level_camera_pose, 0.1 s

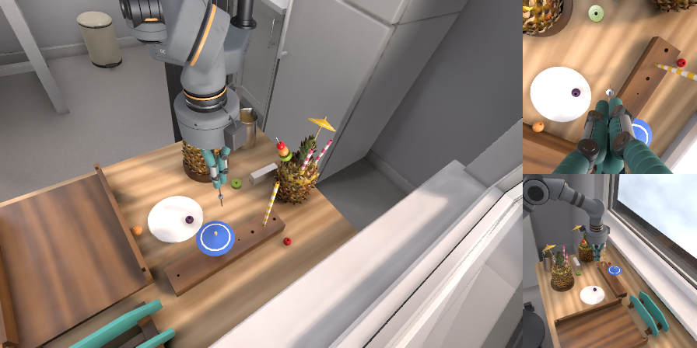R -22 455 348, 12 99 -1, 94 -11 33, 2. Base. Camera 638, 12 77 63, 99 -15 0
R494614337512599499594489533002 B500500500

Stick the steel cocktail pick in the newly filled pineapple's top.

R486609346518598501597482517000
